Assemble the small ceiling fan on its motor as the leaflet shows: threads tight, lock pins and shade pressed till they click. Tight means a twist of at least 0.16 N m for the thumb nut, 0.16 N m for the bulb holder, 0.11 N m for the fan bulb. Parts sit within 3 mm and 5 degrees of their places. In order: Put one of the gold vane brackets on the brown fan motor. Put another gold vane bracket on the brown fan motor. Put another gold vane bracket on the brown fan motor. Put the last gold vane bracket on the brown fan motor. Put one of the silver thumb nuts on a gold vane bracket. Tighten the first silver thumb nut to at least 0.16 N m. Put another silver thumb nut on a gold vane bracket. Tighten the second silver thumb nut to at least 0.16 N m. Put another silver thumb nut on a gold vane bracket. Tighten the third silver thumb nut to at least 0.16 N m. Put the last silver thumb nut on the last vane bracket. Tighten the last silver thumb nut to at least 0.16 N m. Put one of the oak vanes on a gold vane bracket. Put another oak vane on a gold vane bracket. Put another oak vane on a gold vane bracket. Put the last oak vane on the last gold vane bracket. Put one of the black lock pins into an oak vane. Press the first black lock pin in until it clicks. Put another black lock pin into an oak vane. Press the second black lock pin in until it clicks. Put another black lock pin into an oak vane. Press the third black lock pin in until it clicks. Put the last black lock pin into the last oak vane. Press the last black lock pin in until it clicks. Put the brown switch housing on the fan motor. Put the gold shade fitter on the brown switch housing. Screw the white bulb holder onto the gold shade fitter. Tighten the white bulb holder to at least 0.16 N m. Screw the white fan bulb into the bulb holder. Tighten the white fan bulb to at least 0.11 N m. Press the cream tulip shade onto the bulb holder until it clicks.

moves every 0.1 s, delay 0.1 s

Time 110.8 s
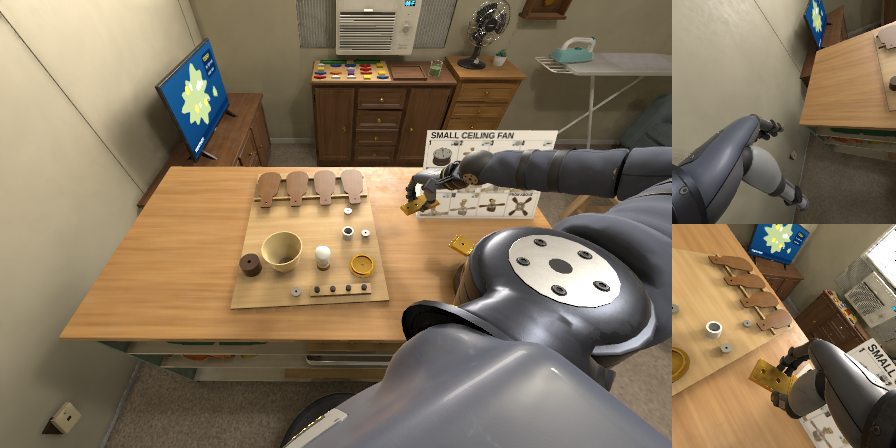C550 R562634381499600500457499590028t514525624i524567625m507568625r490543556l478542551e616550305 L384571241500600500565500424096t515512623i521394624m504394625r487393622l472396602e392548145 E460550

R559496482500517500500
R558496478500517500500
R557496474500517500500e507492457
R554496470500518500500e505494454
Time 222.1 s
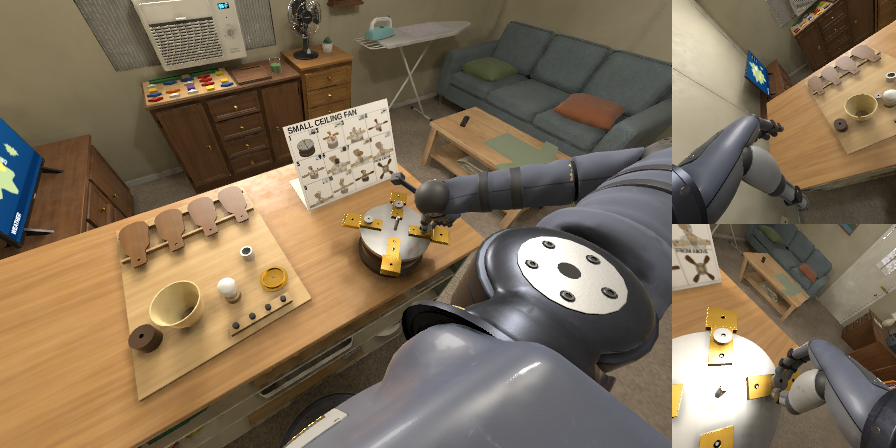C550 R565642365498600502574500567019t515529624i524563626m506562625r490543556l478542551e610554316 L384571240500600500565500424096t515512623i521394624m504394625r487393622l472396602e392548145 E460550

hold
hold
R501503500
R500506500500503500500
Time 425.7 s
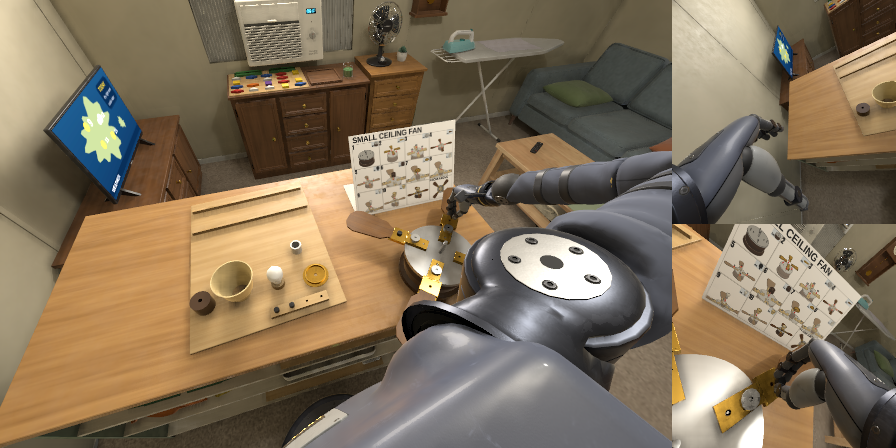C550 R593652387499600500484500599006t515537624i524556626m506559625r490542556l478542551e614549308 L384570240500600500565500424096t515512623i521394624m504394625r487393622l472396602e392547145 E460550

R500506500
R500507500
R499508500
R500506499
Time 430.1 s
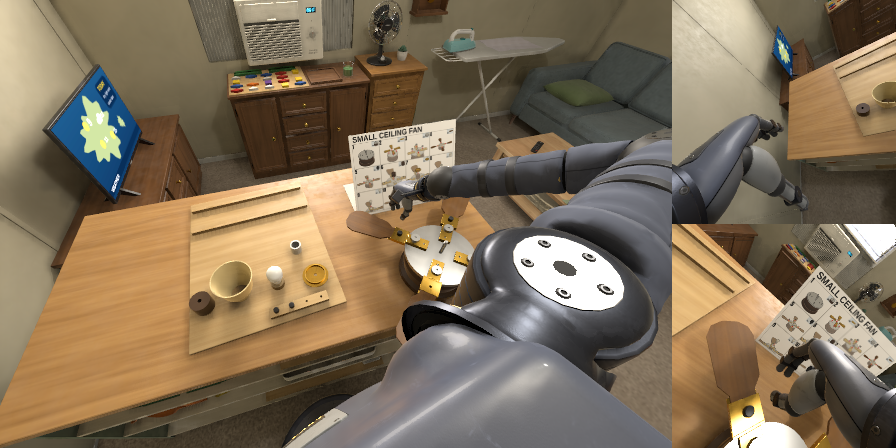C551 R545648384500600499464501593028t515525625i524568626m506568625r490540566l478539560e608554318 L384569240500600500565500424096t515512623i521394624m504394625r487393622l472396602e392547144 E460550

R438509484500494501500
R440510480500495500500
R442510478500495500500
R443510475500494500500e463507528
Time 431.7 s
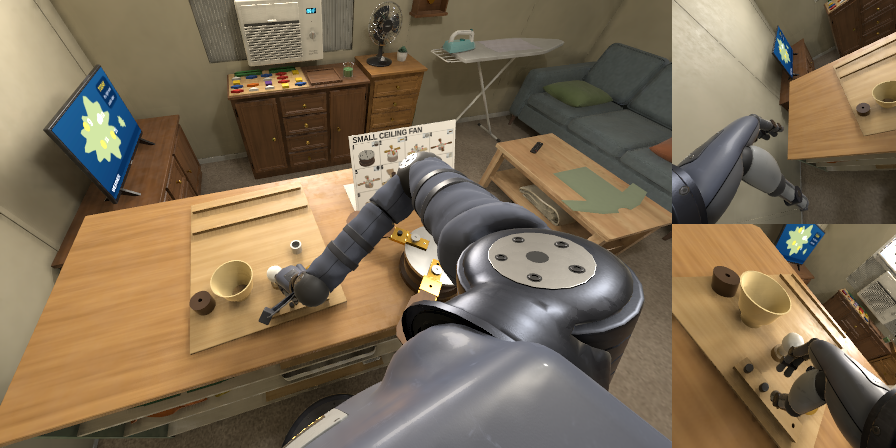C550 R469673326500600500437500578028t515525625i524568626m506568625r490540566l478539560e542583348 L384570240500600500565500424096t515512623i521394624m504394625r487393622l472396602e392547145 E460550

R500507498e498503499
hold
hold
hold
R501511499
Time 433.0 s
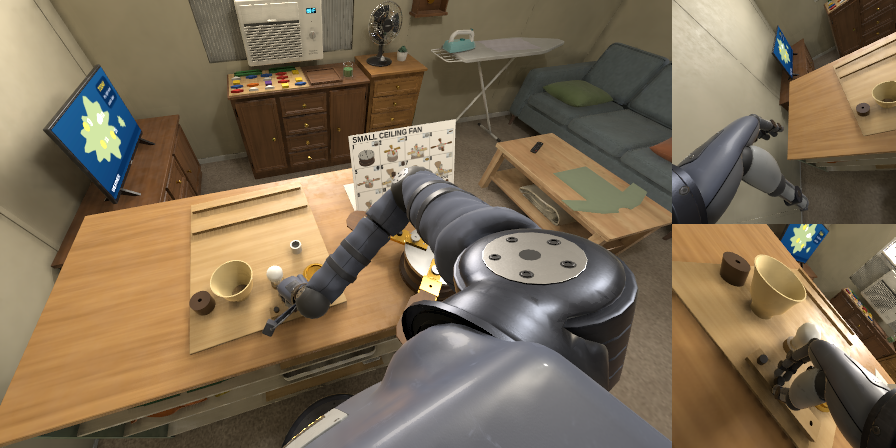C550 R469681324500600500437500577010t515534625i524559626m506560625r490540566l478539560e539589345 L384570240500600500565500424096t515512623i521394624m504394625r487393622l472396602e392548145 E460550

Rt501510496i498494497m500496497r500500498l501500498
Rt502516493i498490496m499493496r500500497
Rl501500497
Rt501515495r500500497
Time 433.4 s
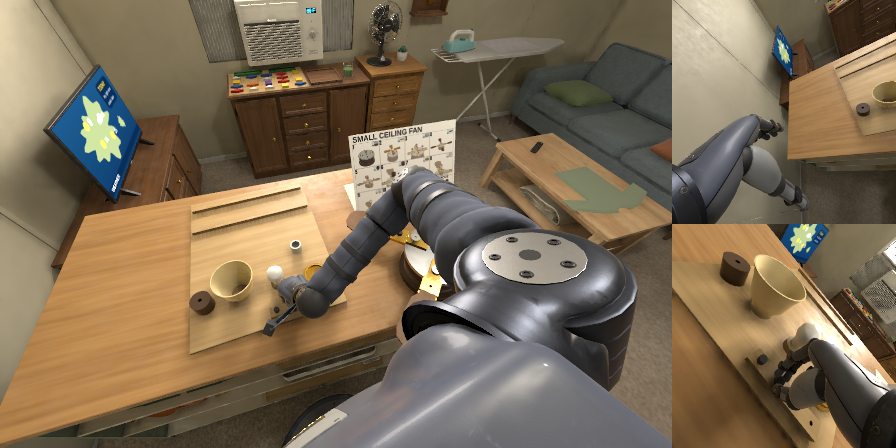C550 R469681324500600500437500577007t515536624i524558625m506559625r490540564l479539558e539589345 L384570240500600500565500424096t515512623i521394624m504394625r487393622l472396602e392548145 E460550

Rr500500497l501500497
hold
Rt502515495i498490497m500493497r500500497l500500498
R500499500l500500498
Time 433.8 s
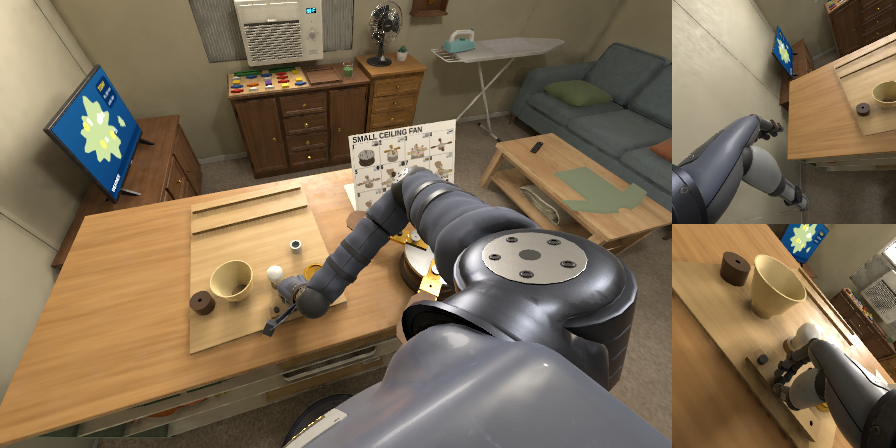C550 R469681324500600500437500577007t515536624i524558625m506559625r490540561l479539555e539589345 L384570240500600500565500424096t515512623i521394624m504394625r487393622l472396602e392548145 E460550

R500488500t502516494r500501497l500500498
R500478500m500492497l500501498e503486506
R501484500i498490496
R501495500
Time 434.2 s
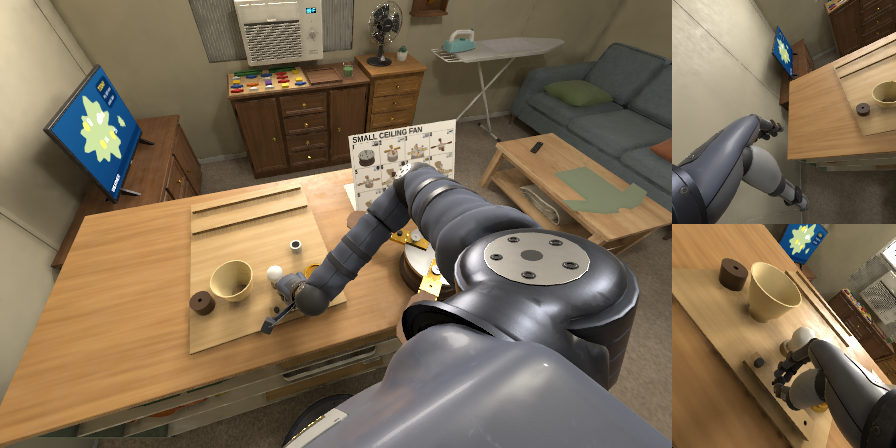C550 R469676324500600500437500577007t515537624i524558626m506559625r490540558l479540553e540587346 L384570240500600500565500424096t515512623i521394624m504394625r487393622l472396602e392547145 E460550

Rr500501499l500501499
hold
hold
Rr500502499l500501499
R499501500
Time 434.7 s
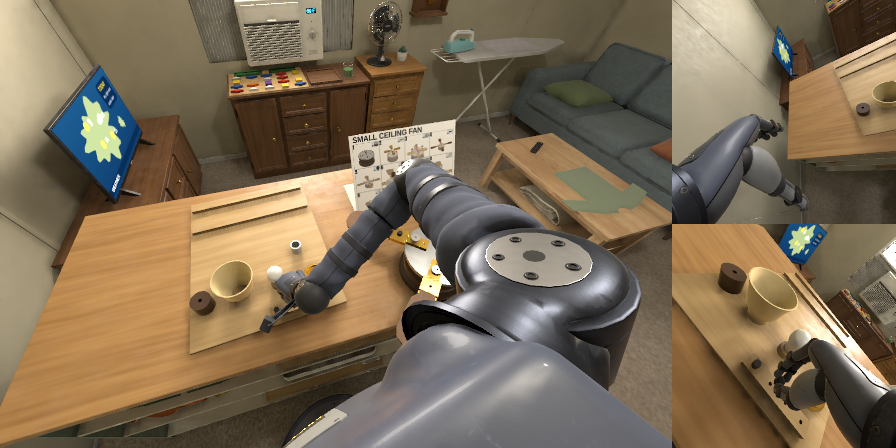C550 R469675324500600500437500577006t515536624i524557626m506559625r490542556l478541551e540586347 L384570240500600500565500424096t515512623i521394624m504394625r487393622l472396602e392547145 E460550

hold
hold
hold
Re505504499
R500501500e514513494
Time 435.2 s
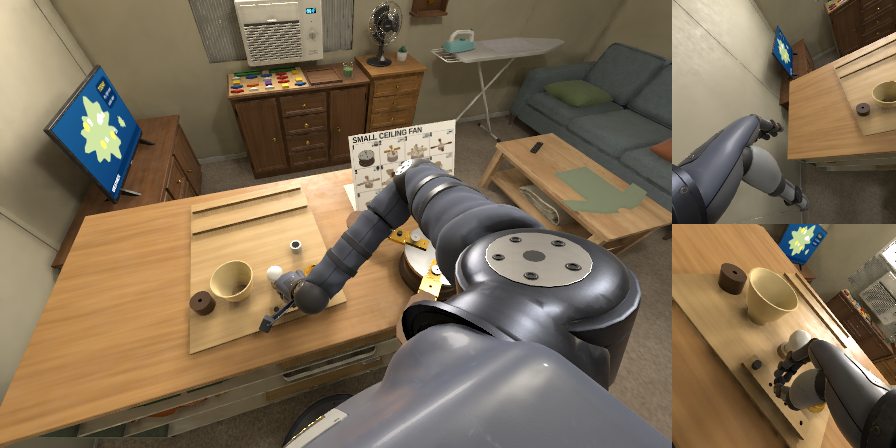C550 R468675324500600500437500577006t515536624i524557626m506559625r490543556l478542551e540586347 L384570240500600500565500424096t515512623i521394624m504394625r487393622l472396602e392547145 E460550

Re520518490
Re520518489
Re519519488
Re519519486
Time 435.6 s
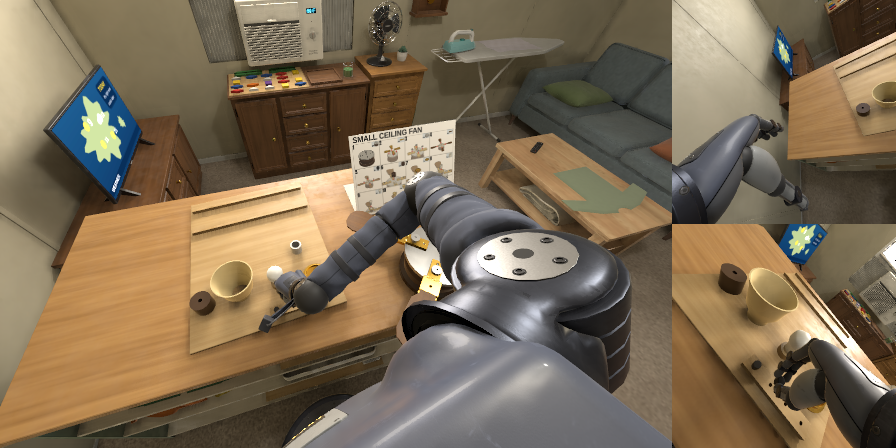C550 R468675324500600500437500577006t515536624i524557626m506559625r490543556l478542551e547592343 L384570240500600500565500424096t515512623i521394624m504394625r487393622l472396602e392547145 E460550

Re518519485
Re516518484
Re513516486
hold
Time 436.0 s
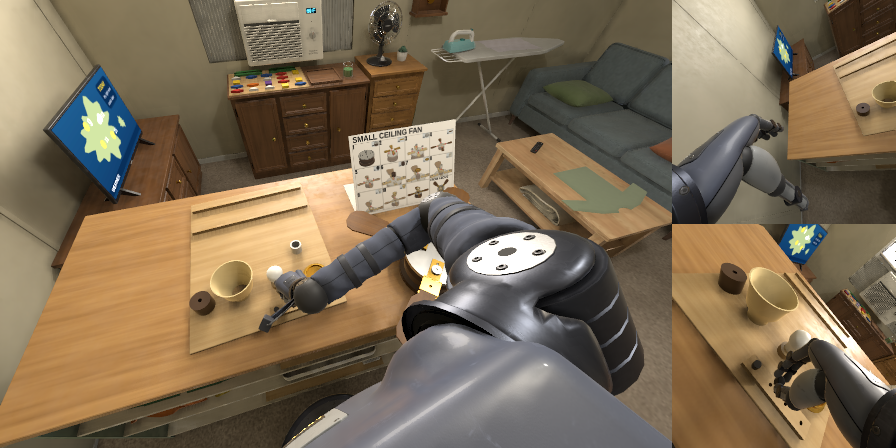C550 R468675324500600500437500577006t515536624i524557626m506559625r490543556l478542551e554600337 L384570240500600500565500424096t515512623i521394624m504394625r487393622l472396602e392547145 E460550

hold
hold
hold
R502485503500501500500
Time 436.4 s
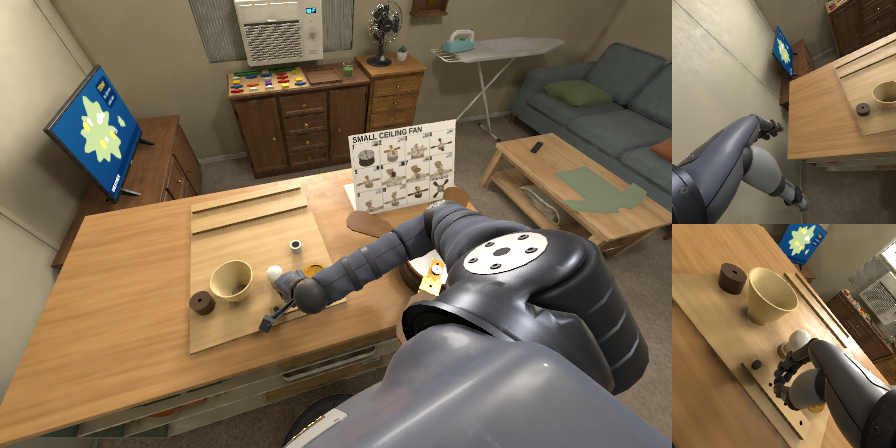C550 R468674324500600500437500577006t515536624i524557626m506559625r490543556l478542551e556602335 L384570240500600500565500424096t515512623i521394624m504394625r487393622l472396602e392548145 E460550

R505468508500503500500
R513459519500507500500
R522458530500511500500
R530464538500512500500
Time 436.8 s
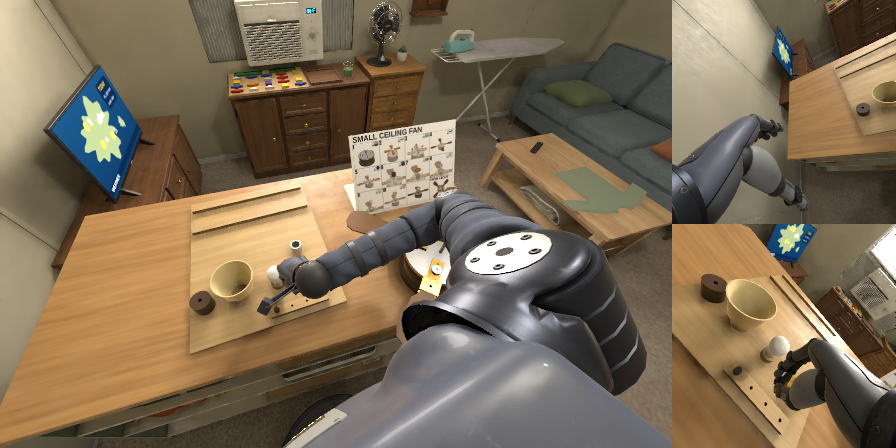C550 R472660330500600500443500582006t515536624i524557626m506559625r490543556l478542551e560597338 L384570240500600500565500424096t515512623i521394624m504394625r487393622l472396602e392548145 E460550

R536473541500512500500e535466505
R542480541500512500500e538464501
R546484539500512500500e540463496
R550487535500511500500
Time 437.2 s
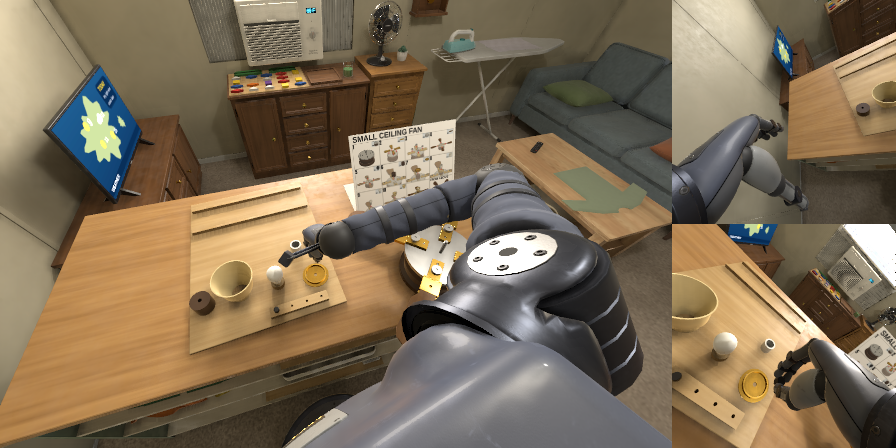C550 R489649348500600500459500591006t515536624i524557626m506559625r490543556l478542551e575583340 L384570240500600500565500424096t515512623i521394624m504394625r487393622l472396602e392547145 E460550

R553490531500509500500
R556492527500508499500
R558492523500508499500
R559494518500508500500m499491495
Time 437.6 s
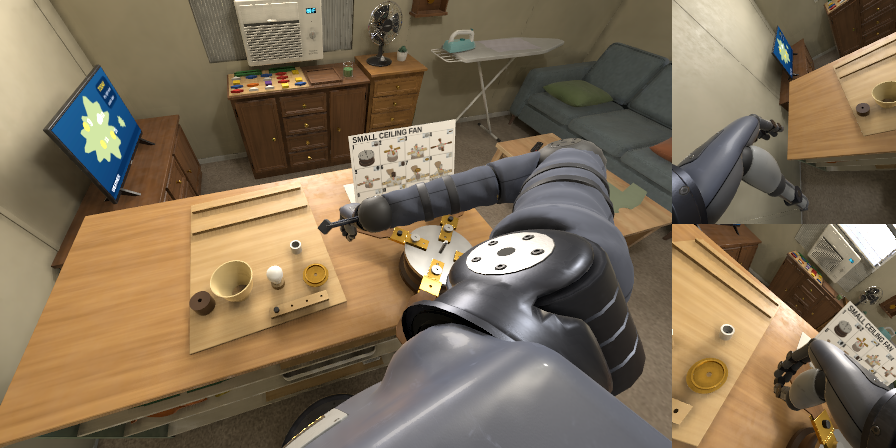C550 R512644361500600500472500596006t515536624i524557626m506559625r490543556l478542551e592567334 L384570240500600500565500424096t515512623i521394624m504394625r487393622l472396602e392547145 E460550

R560494514500508500500
R562494508500508500500
R563495503500508500500
R562495498500509500500e517460470
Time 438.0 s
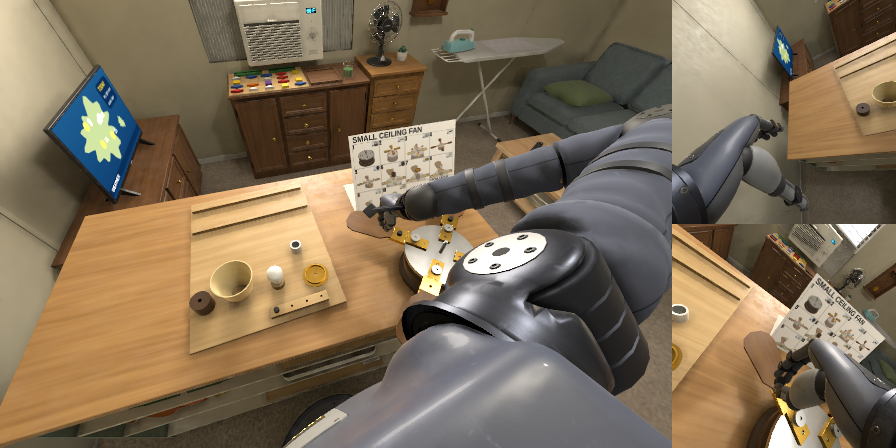C550 R539641366500600500483500599006t515536624i524557625m505558624r490543556l478542551e604548323 L384570240500600500565500424096t515512623i521394624m504394625r487393622l472396602e392547145 E460550

R562495494500509500500m500492496e514464468
R561495489500509500500e511467468
R561496485499510499500e509470468
R559496481499511499500
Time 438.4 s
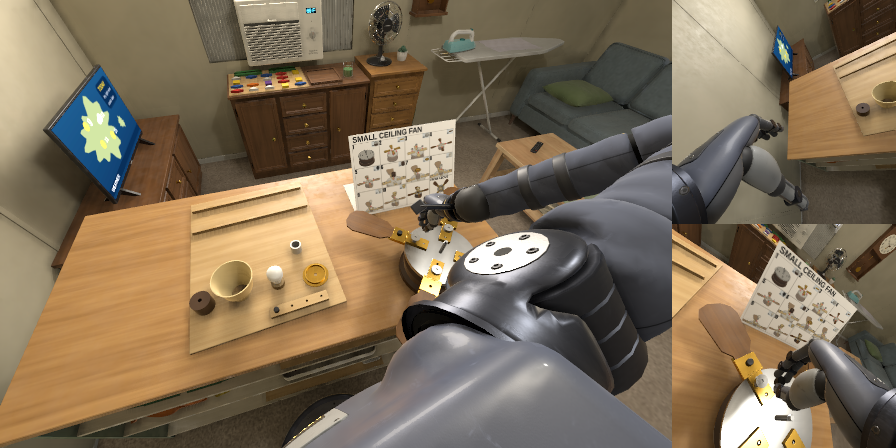C550 R565638363500600500497500600006t515536624i524557625m505558624r490543556l478542551e611532310 L384570240500600500565500424096t515512623i521394624m504394625r487393622l472396602e392548145 E460550

R558497477500512500500
R557499474500513500500
R555503472500515500500
R551514471500516500500
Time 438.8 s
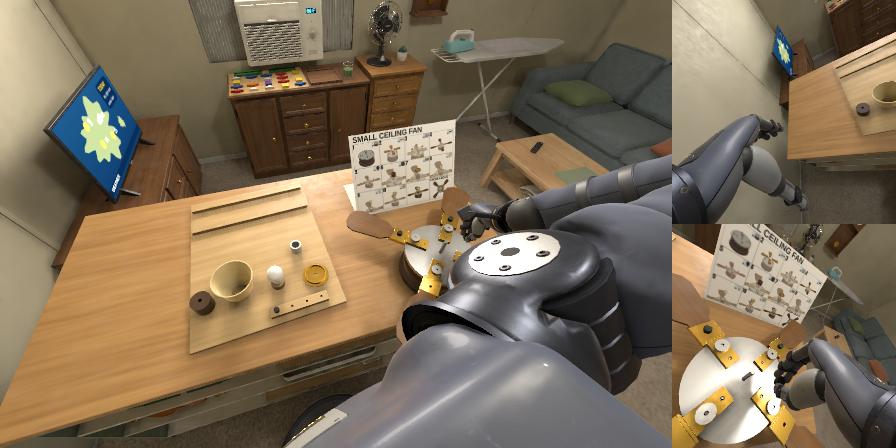C550 R591637353500600500516500599006t515536624i524557625m505558624r490543556l478542551e614524295 L384570240500600500565500424096t515512623i521394624m504394625r487393622l472396602e392547145 E460550

R544524474500516500500
R528528484500511499500
R512527493499505499500
R503520498
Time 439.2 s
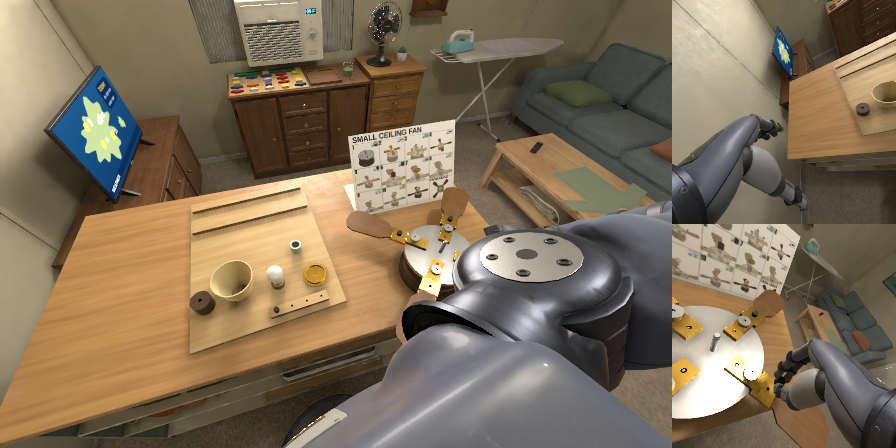C550 R606647344500600500534500594006t515536624i524557625m505558624r490543556l478542551e618529285 L384570240500600500565500424096t515512623i521394624m504394625r487393622l472396602e392547145 E460550

R501512500
hold
R500502499
hold
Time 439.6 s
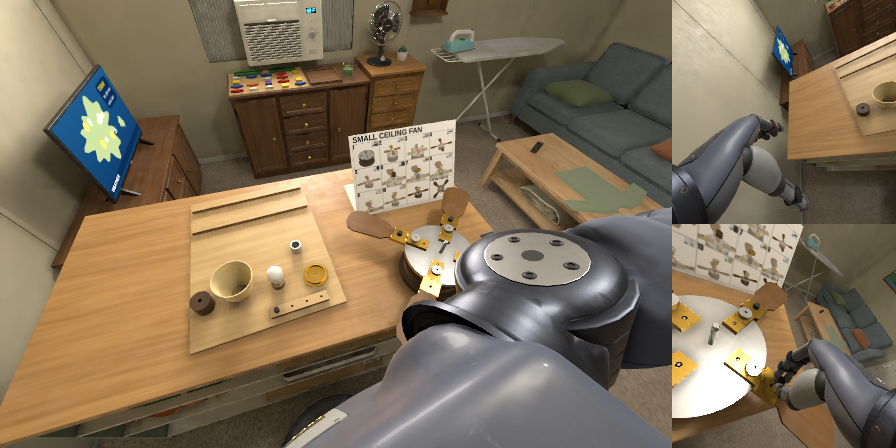C550 R607651343500600500535500594006t515536624i524557625m505558624r490543556l478542551e620534286 L384570240500600500565500424096t515512623i521394624m504394625r487393622l472396602e392547145 E460550

hold
hold
R500505500
R501510499
